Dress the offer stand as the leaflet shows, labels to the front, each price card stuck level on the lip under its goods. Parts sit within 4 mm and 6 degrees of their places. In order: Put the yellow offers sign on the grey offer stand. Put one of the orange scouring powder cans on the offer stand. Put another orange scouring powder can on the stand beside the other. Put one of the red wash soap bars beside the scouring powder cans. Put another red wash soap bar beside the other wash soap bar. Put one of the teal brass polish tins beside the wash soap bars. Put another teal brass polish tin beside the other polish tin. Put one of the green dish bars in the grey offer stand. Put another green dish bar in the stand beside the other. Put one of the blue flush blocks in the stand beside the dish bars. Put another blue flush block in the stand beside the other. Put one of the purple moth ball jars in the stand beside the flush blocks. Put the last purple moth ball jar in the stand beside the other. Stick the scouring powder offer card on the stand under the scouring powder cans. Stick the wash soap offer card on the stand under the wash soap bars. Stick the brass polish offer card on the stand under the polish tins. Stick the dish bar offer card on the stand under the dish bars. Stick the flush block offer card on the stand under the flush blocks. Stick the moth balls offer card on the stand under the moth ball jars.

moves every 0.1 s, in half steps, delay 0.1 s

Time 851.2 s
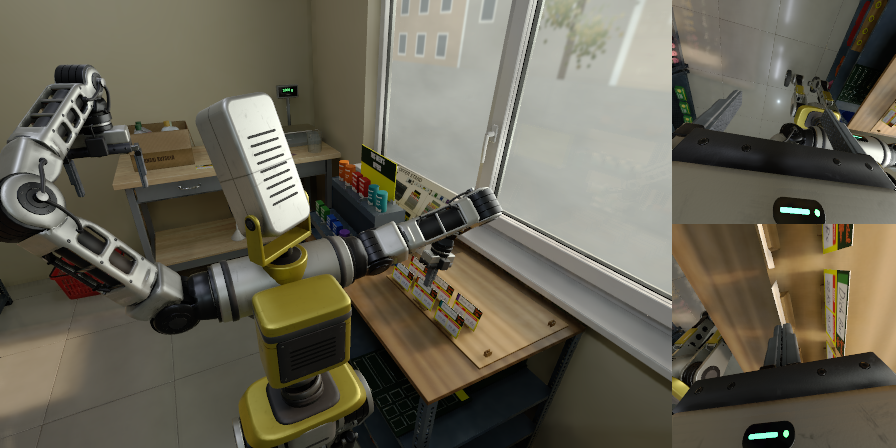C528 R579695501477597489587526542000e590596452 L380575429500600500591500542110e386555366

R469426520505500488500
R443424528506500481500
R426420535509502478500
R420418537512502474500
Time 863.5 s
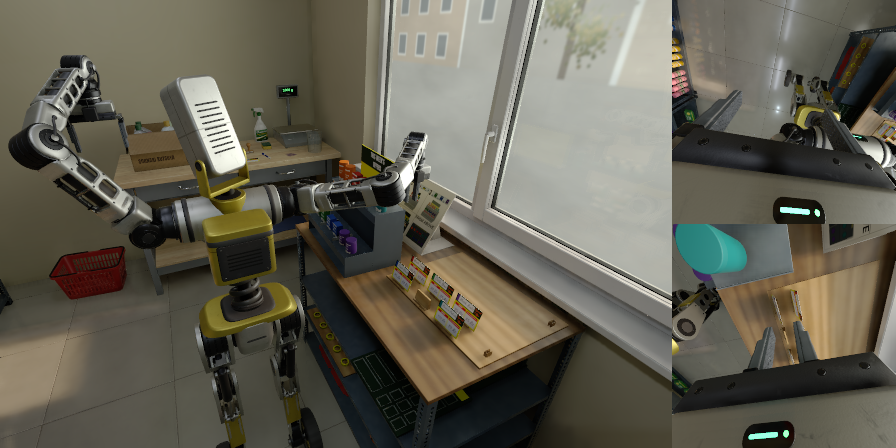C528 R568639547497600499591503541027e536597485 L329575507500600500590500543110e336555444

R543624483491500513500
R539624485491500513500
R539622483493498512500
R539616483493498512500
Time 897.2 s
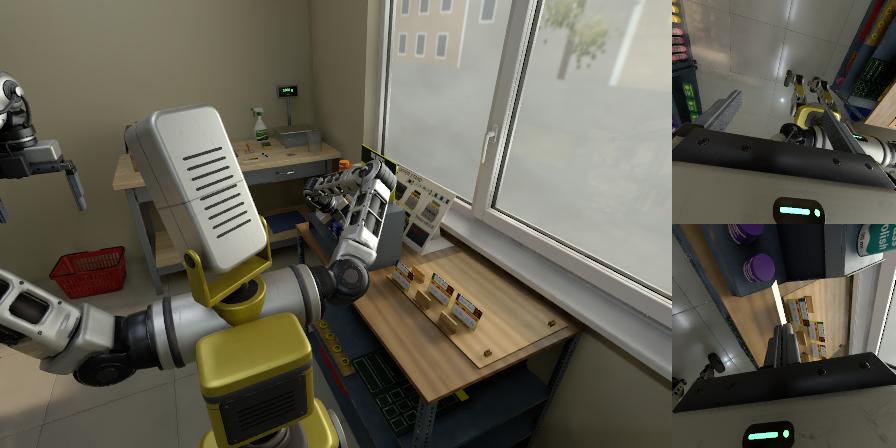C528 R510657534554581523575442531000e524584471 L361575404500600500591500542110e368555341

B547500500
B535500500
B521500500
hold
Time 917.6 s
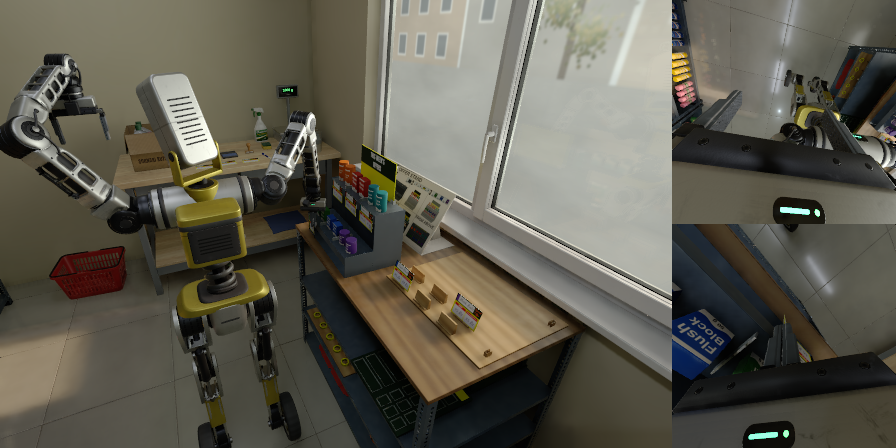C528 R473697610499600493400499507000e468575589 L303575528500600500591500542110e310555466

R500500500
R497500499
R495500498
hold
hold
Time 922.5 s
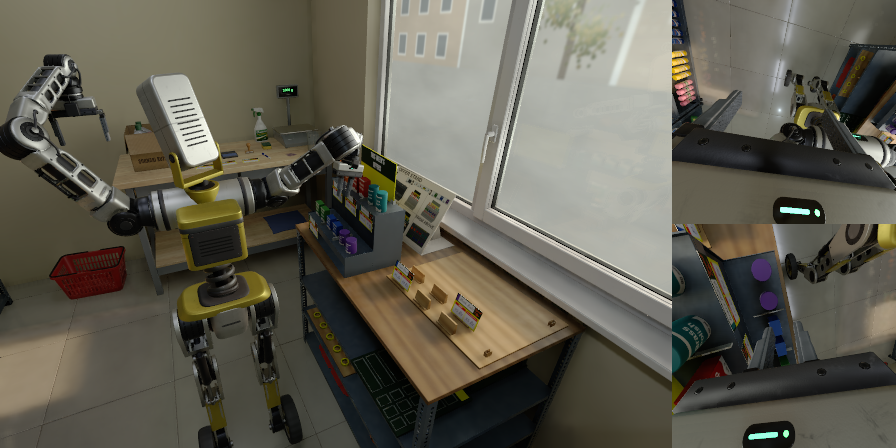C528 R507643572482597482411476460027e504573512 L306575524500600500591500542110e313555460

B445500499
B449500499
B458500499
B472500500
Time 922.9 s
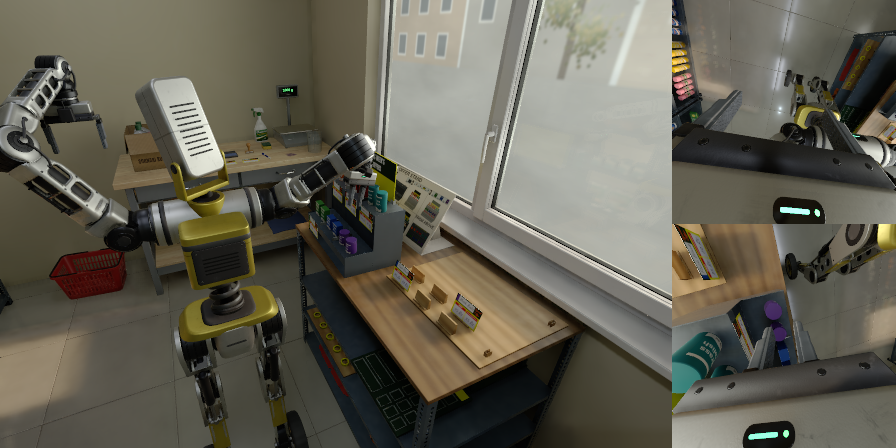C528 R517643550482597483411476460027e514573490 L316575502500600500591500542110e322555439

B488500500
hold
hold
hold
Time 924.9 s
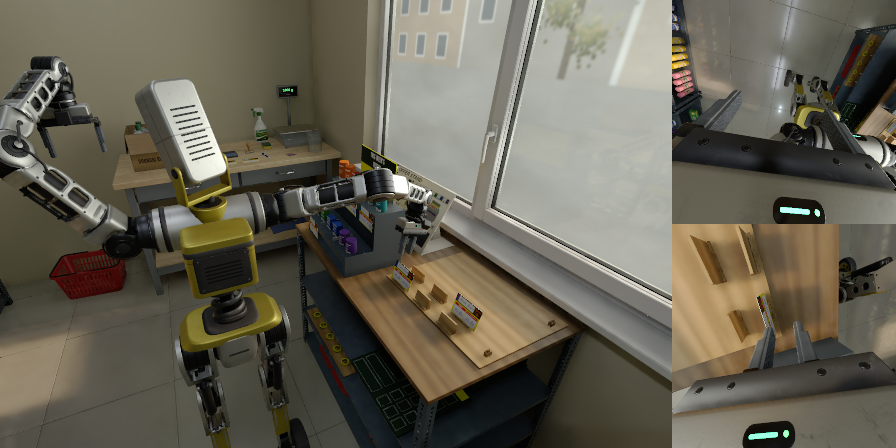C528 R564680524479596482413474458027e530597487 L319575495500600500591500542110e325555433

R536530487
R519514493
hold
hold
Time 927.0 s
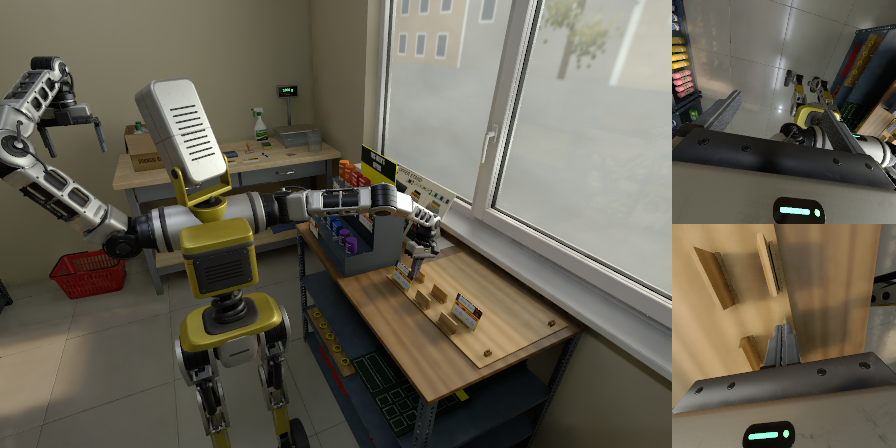C528 R571699519480596482413474458000e533609491 L319575495500600500591500542110e325555433

R505462502
R505440502
R507424501
R505402502e488458484
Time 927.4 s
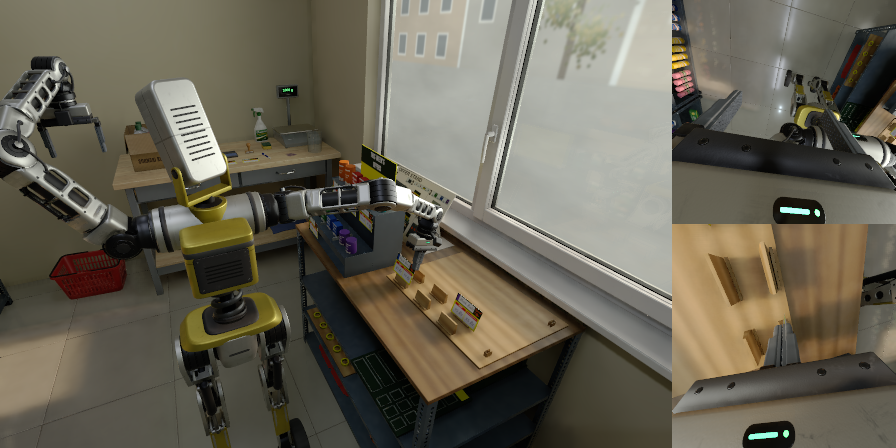C528 R572689519480596482413474458000e533604490 L319575495500600500591500542110e325555433

R503382501500502500500
R502370499
R499366498
R498364501e479450499
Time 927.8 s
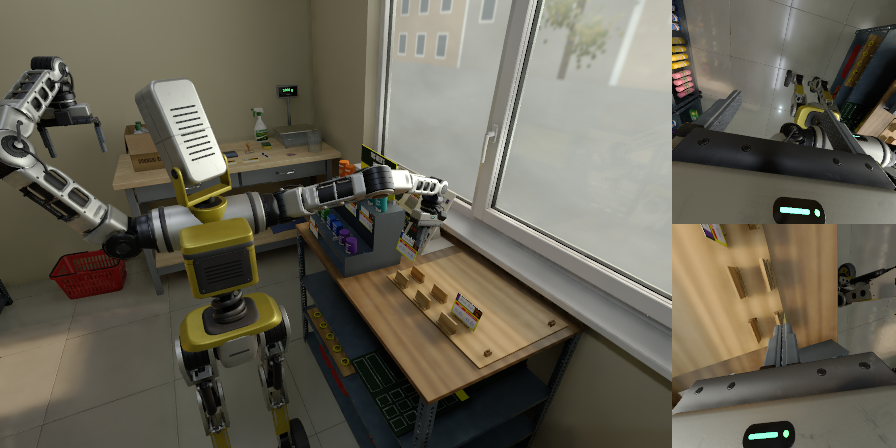C528 R572663519480596482413474458000e529593486 L319575495500600500591500542110e325555433

R495366503499502503500e480456505
R475374512e476452505
R449390527
R417424543
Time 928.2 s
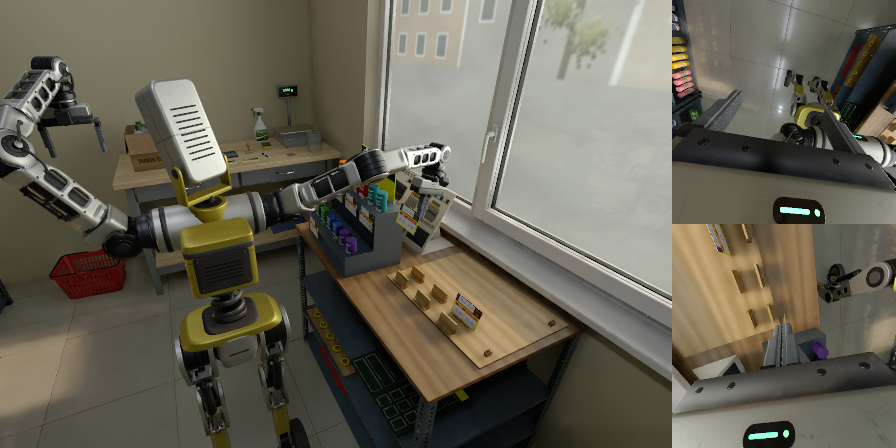C528 R569635521479596482413474459000e524582487 L319575495500600500591500542110e325555433

R393460555
R383484562501502502500e478478482
R380496564e496500482
R378500565e500502496
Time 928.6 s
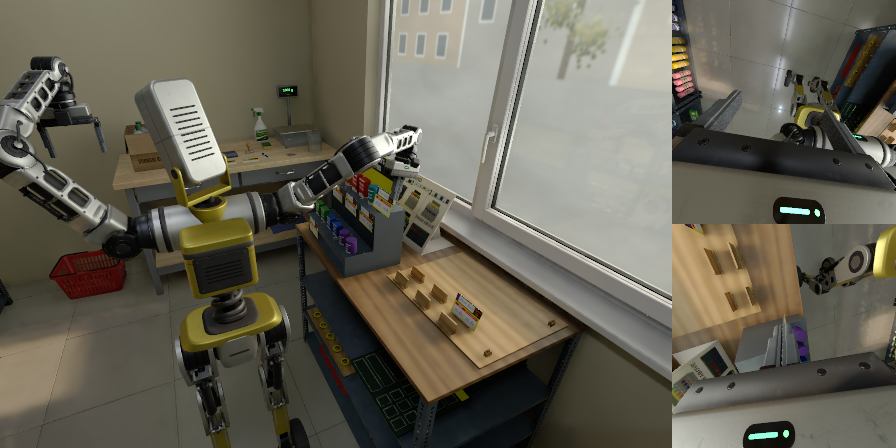C528 R546627533479596482412474460000e517573484 L319575495500600500591500542110e325555433

R379502566499502503500e499494512
R377502567e509504522
R380506568502502504500e510502533
R388522571502504504500e508498552
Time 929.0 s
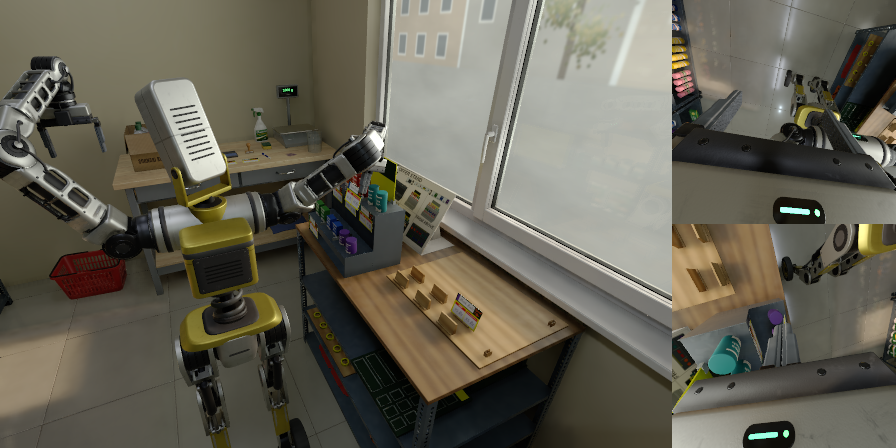C528 R520627547479596481412473460000e517572486 L319575495500600500591500542110e325555433

R399542576e509498569
R425572579e509506582
R453598577e511518590
R474612573502502504500e517534592
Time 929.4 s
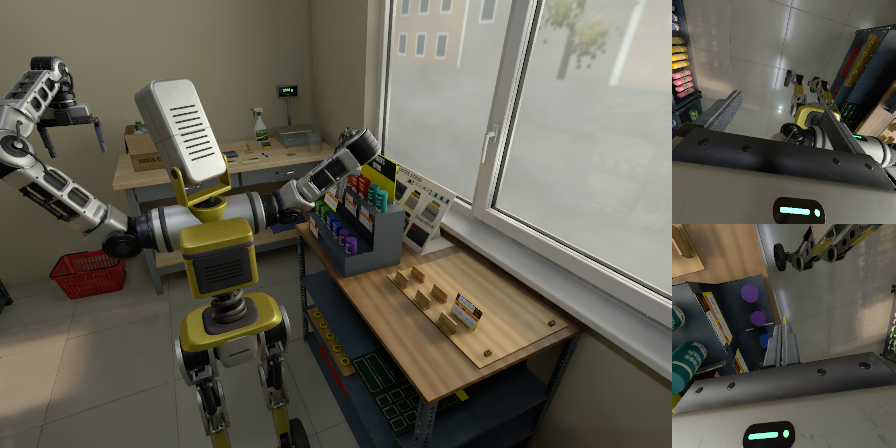C528 R501638563478596481412472461000e518572500 L319575495500600500591500542110e325555433

R485616570e514540591
R488614562
R486608549503502501500
R478598524
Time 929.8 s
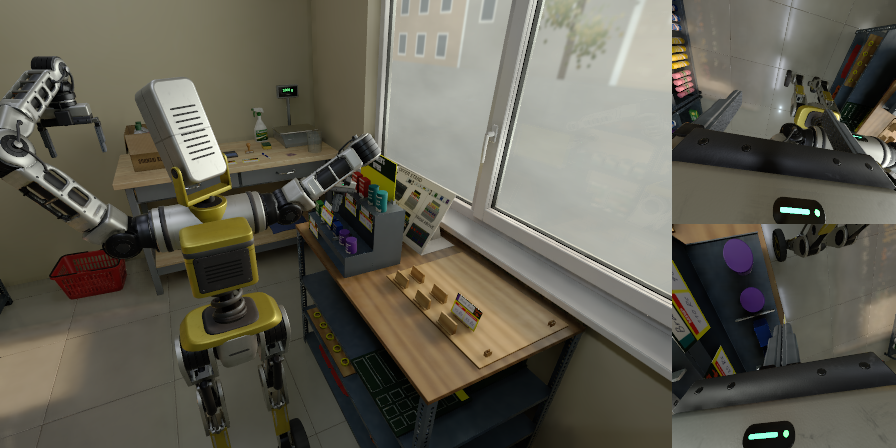C528 R497663577477595481412471462000e521580520 L319575495500600500591500542110e325555432

R470590503504502498500
R467582492504502494500e488510535
R468578489505502488500e470486544
R478568491509500482500e445462556
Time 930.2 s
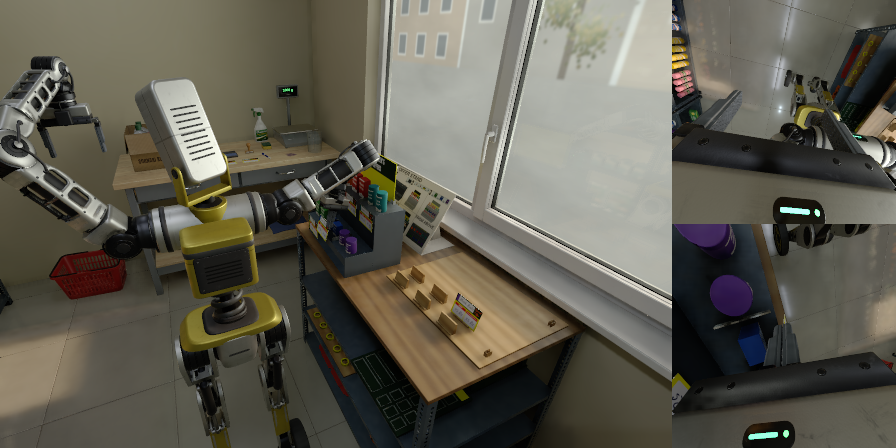C528 R491682577479596483411474463000e521587529 L319575495500600500591500542110e325555433

R487556495511500477500e413444572
R492546497510500475500e389444582
R495540498511500477500e381460579
R497528499508500485500e416482551
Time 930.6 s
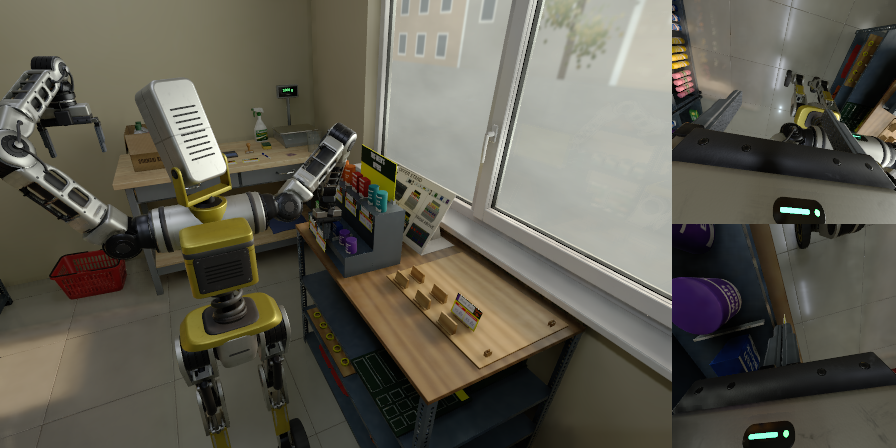C528 R488694576496599490408493461000e504578545 L319575495500600500591500542110e325555433

Re467496519
hold
hold
R501500502500514500500
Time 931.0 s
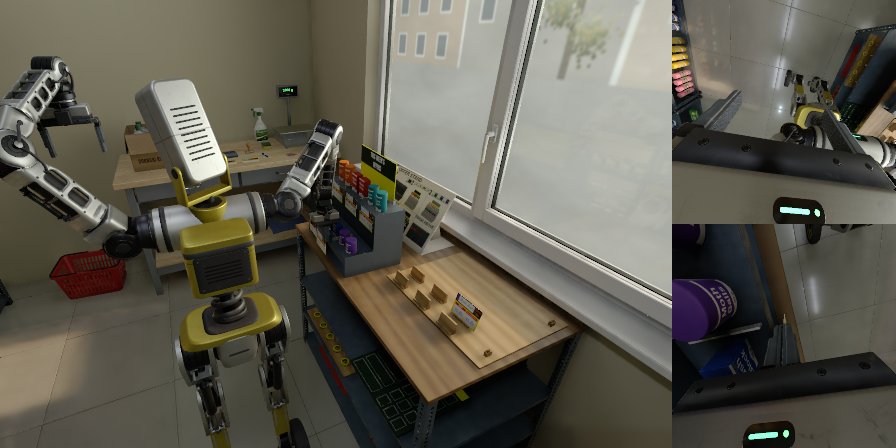C528 R488696576501600492408498461000e493575551 L319575495500600500591500542110e325555433

R499502503499528498500
R498502501499536498500
R498502501501540497500
R499502503502538499500
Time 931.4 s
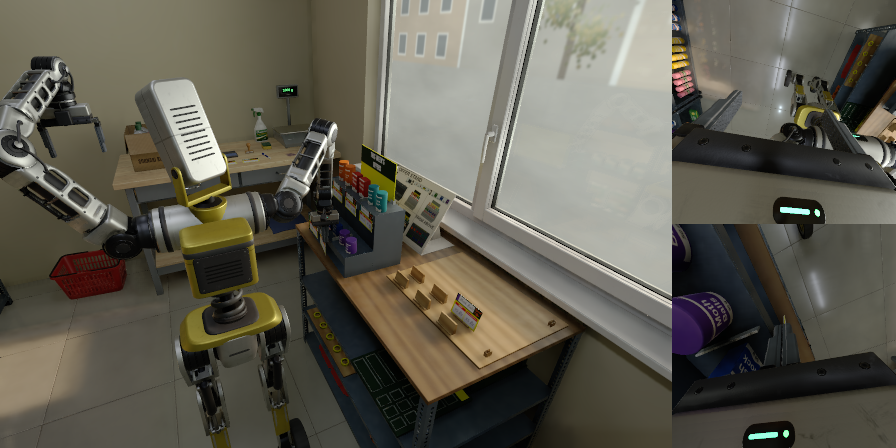C528 R487696576500600492402499482000e488575553 L319575495500600500591500542110e325555433

R502502504500532500500
R504500504500526500500
R504500504500520500500
R504500504
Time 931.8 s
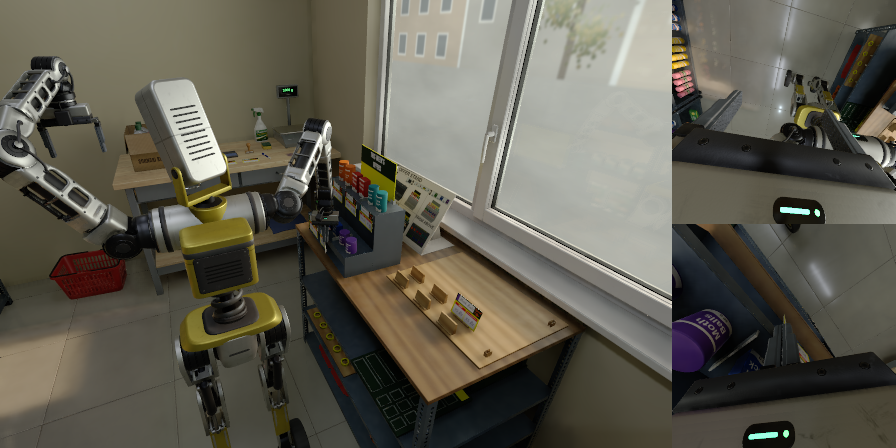C528 R487697577499600492400499504000e483575555 L319575495500600500591500542110e325555433

hold
hold
R504500503
R501500502
R498500501
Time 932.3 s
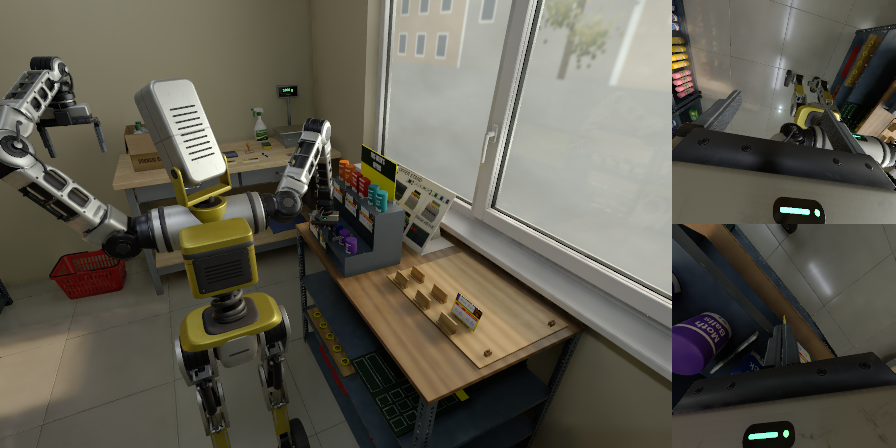C528 R487697577498600492400499507000e483575556 L319575495500600500591500542110e325555433

R497500499500502500500
hold
hold
hold
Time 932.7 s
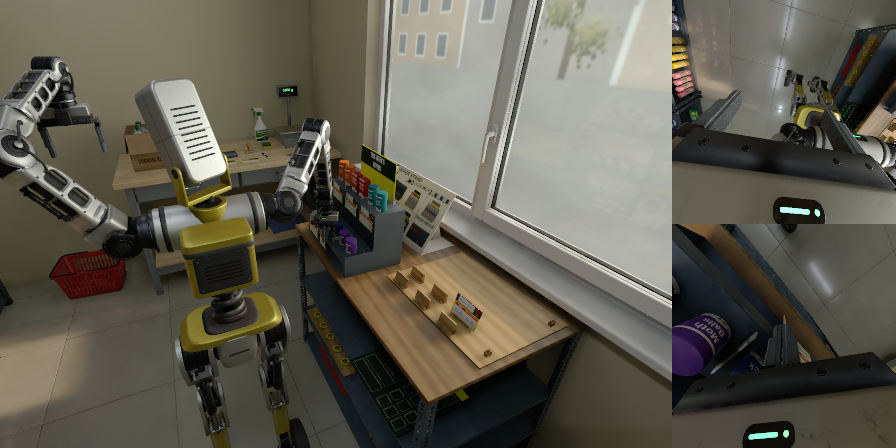C528 R487697577499600492400499508000e482574556 L319575495500600500591500542110e325555433

hold
R499500498500500500510
R499500498500500500509
hold
hold
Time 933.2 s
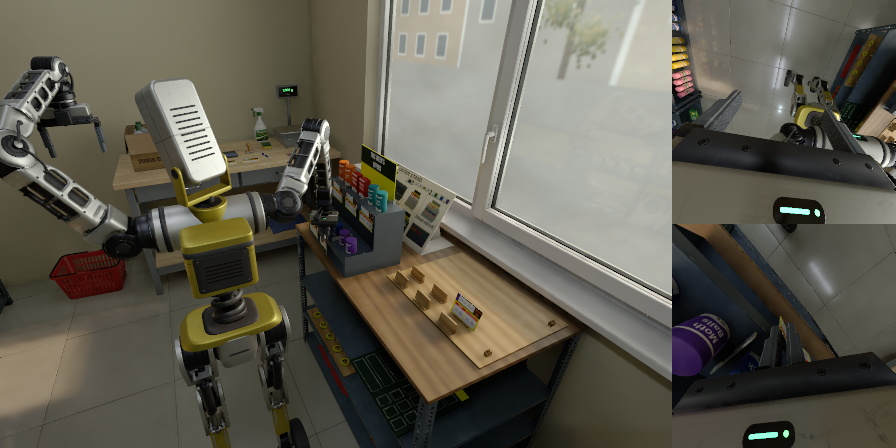C528 R487697577499600492400499508008e482574556 L319575495500600500591500542110e325555433

R500496500
R502490499
R502488499
hold
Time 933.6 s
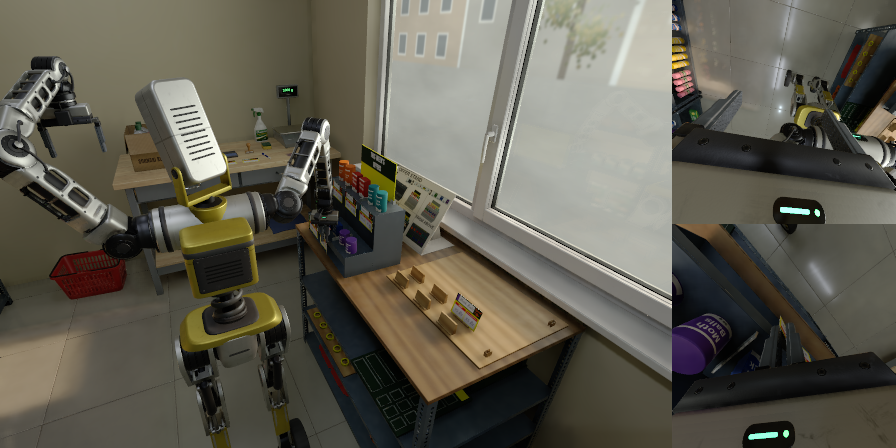C528 R487696577498600492400499508008e482574555 L319575495500600500591500542110e325555433

hold
hold
hold
R501496502501494502500
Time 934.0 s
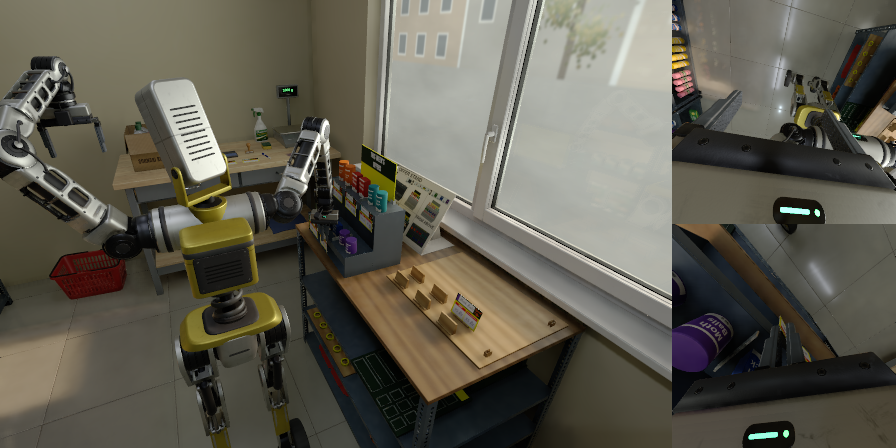C528 R487695577498600492400499508008e482573555 L319575495500600500591500542110e325555433

R501490502500488504500
R501486502498486505500
R500486500499486503500
R500494500499492503500
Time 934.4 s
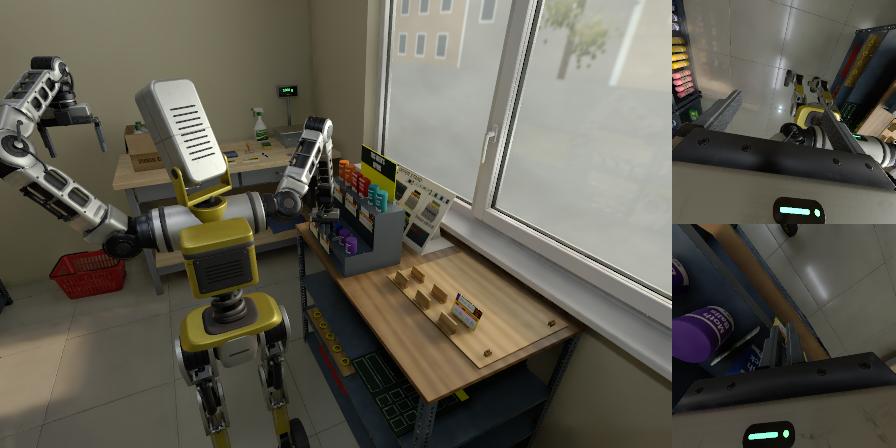C528 R487693577496600491400496500008e484572553 L319575495500600500591500542110e325555433

hold
hold
hold
R502486499501494506500
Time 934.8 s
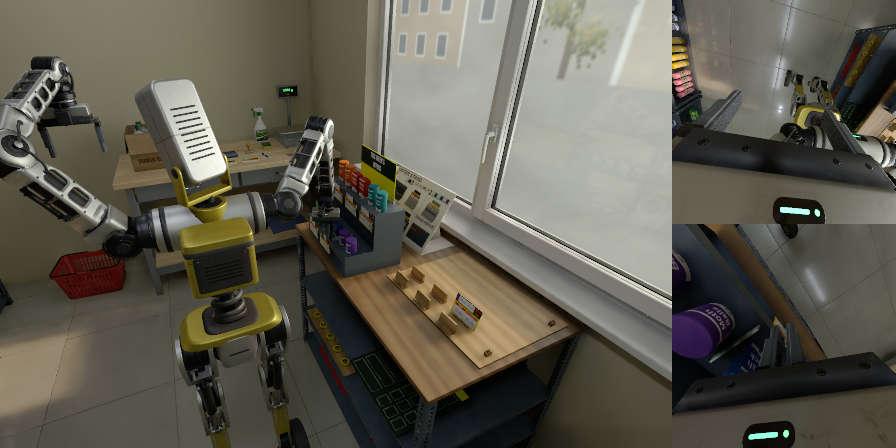C528 R487693577495599491400495497008e485572553 L319575495500600500591500542110e325555433

R507470501500488513500
R517450503499484521500
R521436505500480522500
R523430506499476516500
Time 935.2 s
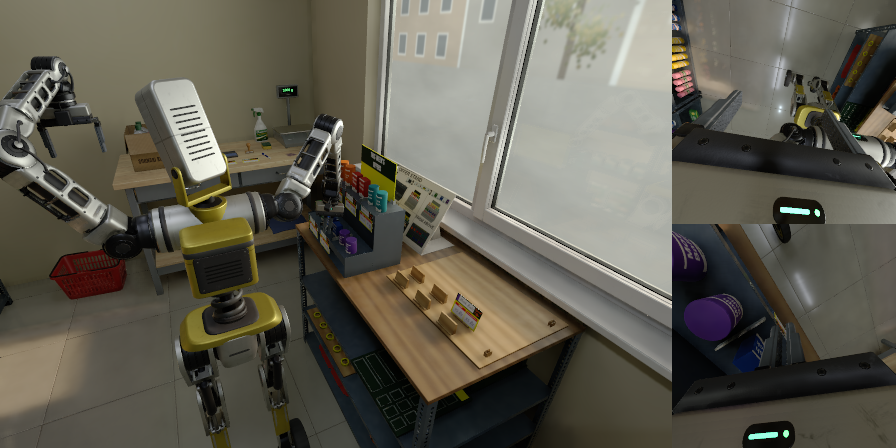C528 R490684578485598490402484488008e493570546 L319575495500600500591500542110e325555433

R526430507498474505500
R528428511498474501500
R528432511500476500500e513486467
R521446507500482500500e521496470
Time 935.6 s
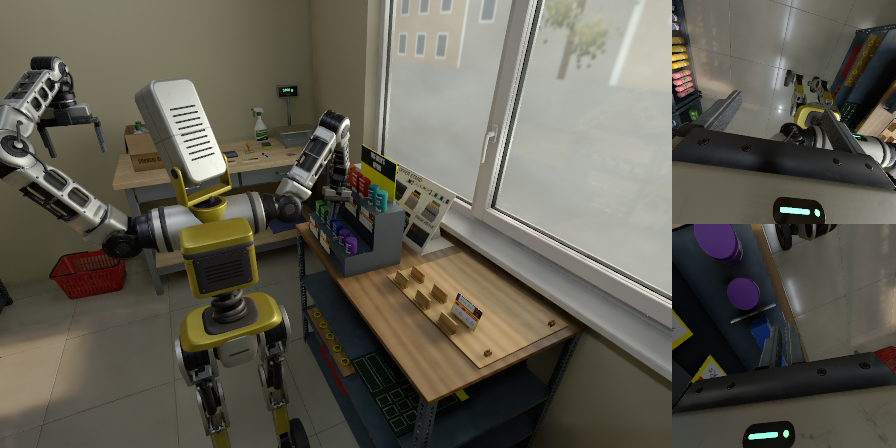C528 R495669580482598486407479470008e498566536 L319575495500600500591500542110e325555433

R516464505500488500500e515498481
R508482503500492500500e505500493
hold
hold
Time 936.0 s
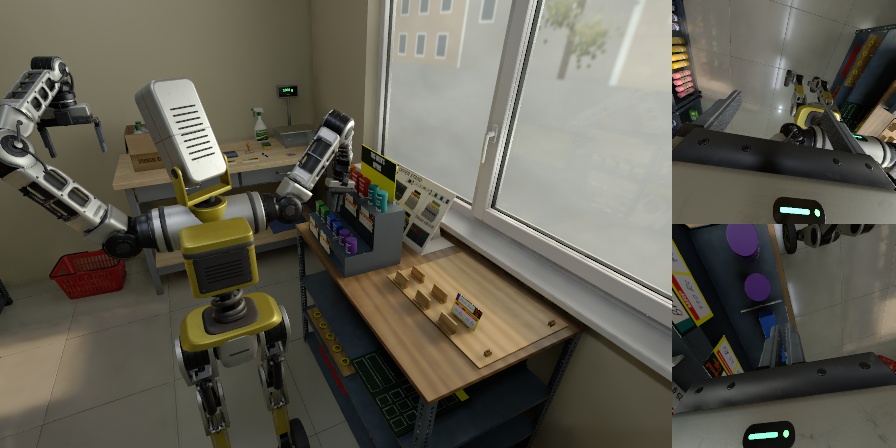C528 R498662580483598485410479462008e501565532 L319575495500600500591500542110e325555433

hold
B498500500
B489500500
B476500500
B463500500
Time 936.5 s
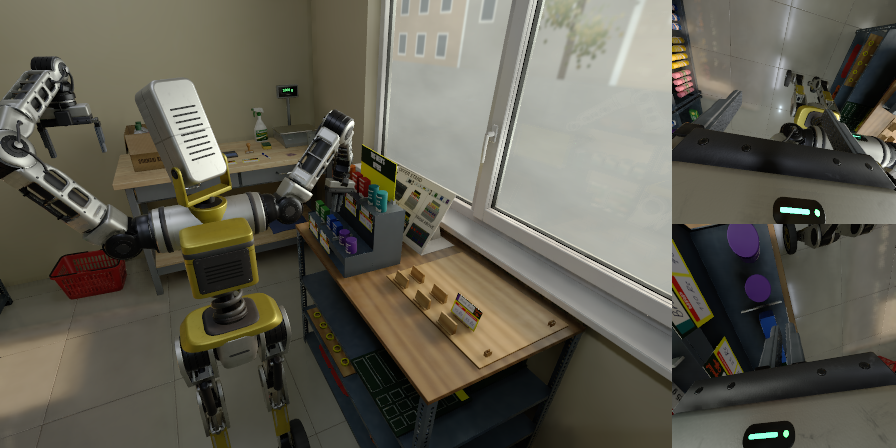C528 R498662579484597485410479462008e501565530 L319575495500600500591500542110e326555431

B453500500
B445500500
R500500500 B439500501
B436500501
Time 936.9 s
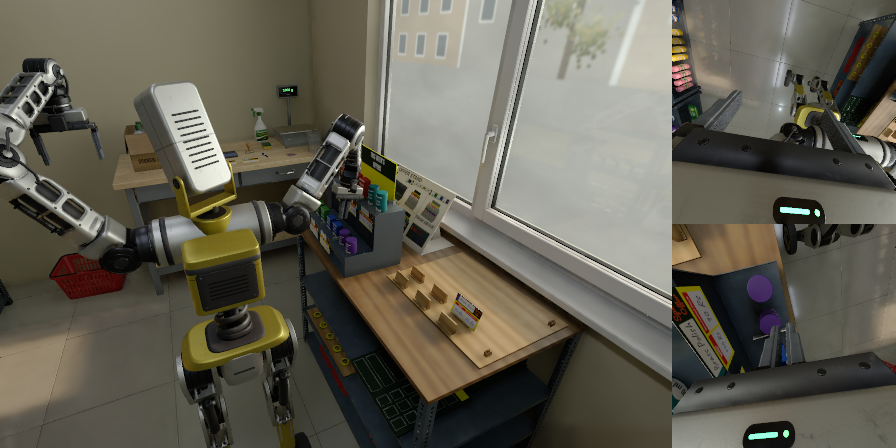C528 R507662562484598485410479462008e509565513 L328575477500600500591500542110e334555414

B436500500
B439500500
B445500500
B453500500
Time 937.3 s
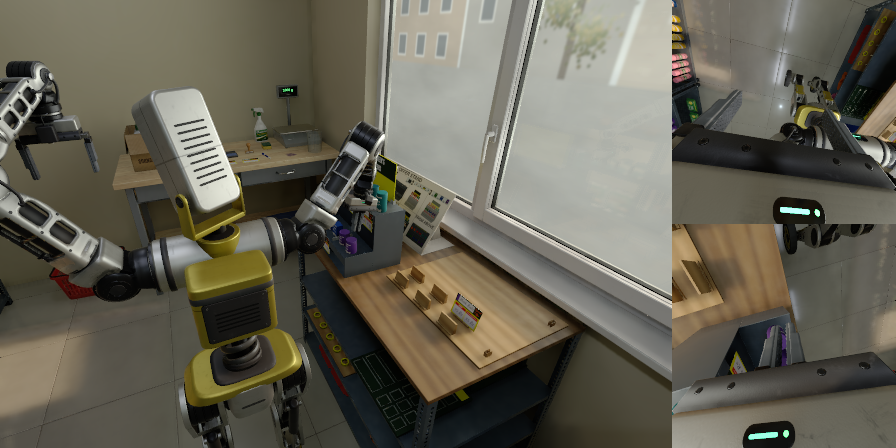C528 R518662536484598485410479462008e521565488 L340575451500600500591500542110e346555388

B462500500
B473500500
B486500500
hold
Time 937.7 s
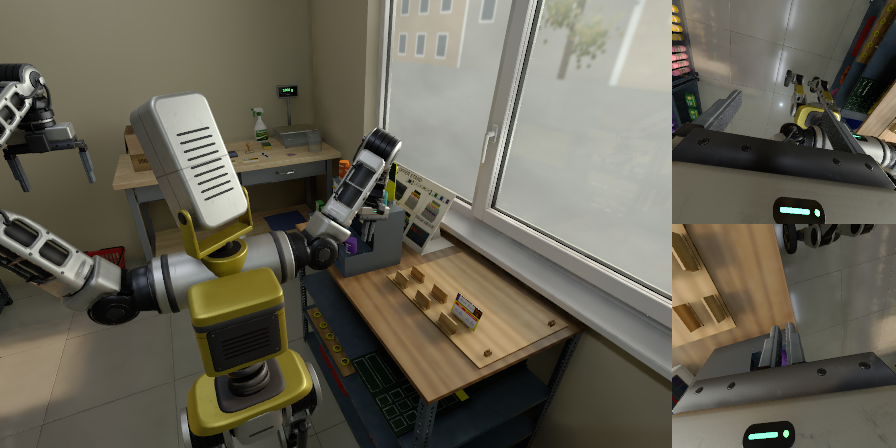C528 R526662520483598485410479462008e528565472 L347575435500600501591500542110e353555372

hold
hold
hold
hold
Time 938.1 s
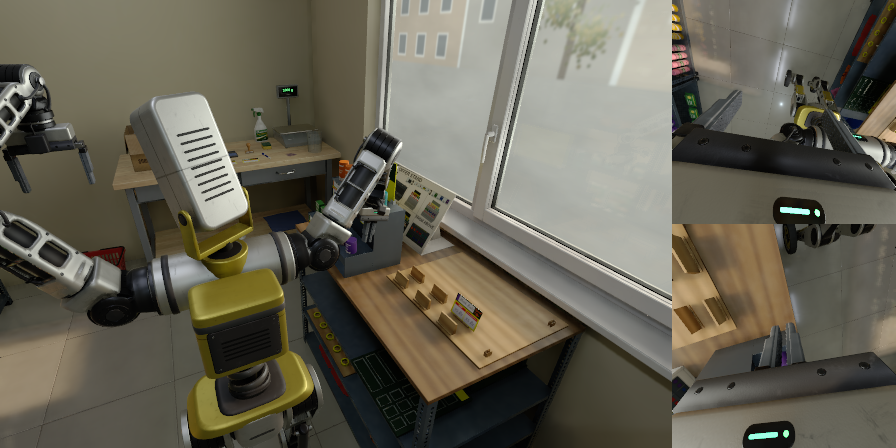C528 R526662520484598485410479462008e529565471 L347575435500600500591500542110e353555372

hold
hold
R513500496502486499519
R530500489504470498500e528510480
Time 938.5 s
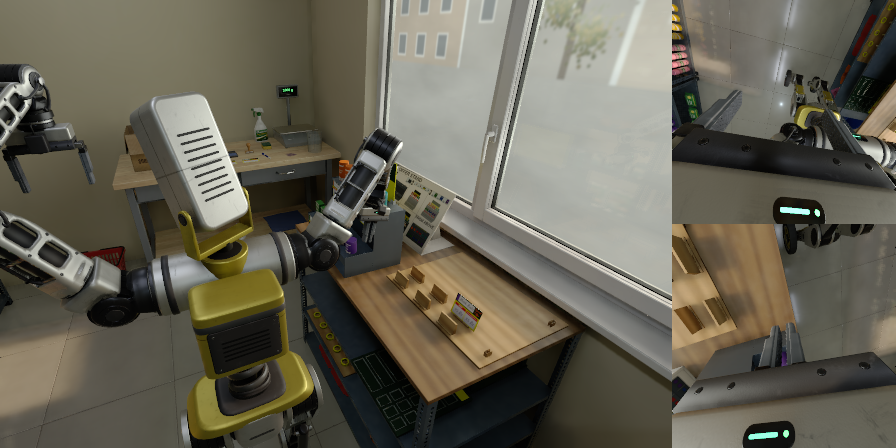C528 R526662520484598485410479462008e529565471 L347575435500600500591500542110e354555372

R550500484508452498500e546518466
R568500480512434496500e544518458
R578502477512424496500e537514457
R578502477512422496500
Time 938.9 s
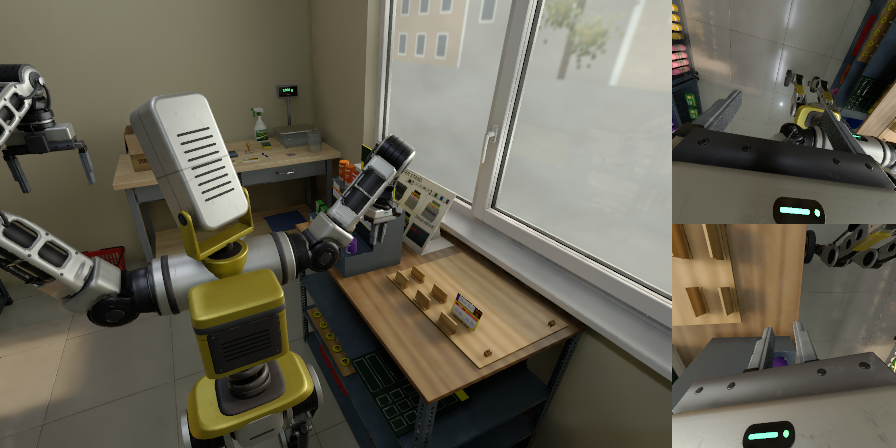C528 R536662517490599486429484432027e536568465 L347575434500600500591500542110e354555372

R578500477512422496500
R578500477513422494500
R578502477513422496500
R576506478512422496500
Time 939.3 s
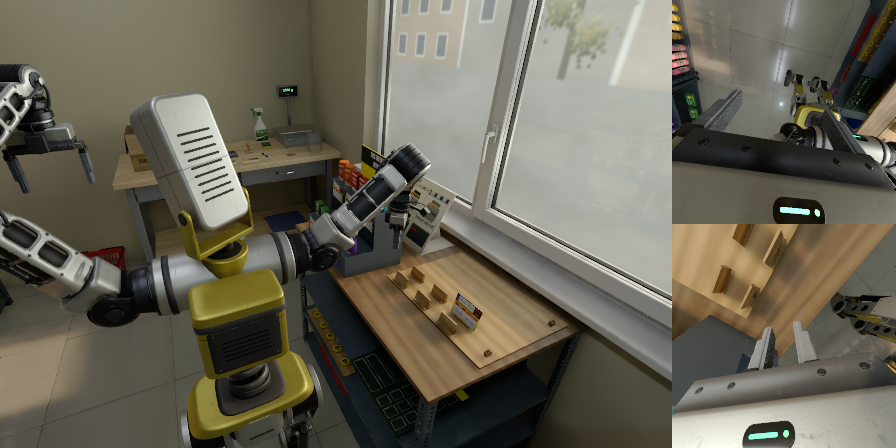C528 R553662512499600493478493403027e543571454 L347575434500600500591500542110e354555372

R573512480511422499500
R569518482510420502500
R566526481511420504500
R565532479510422506500
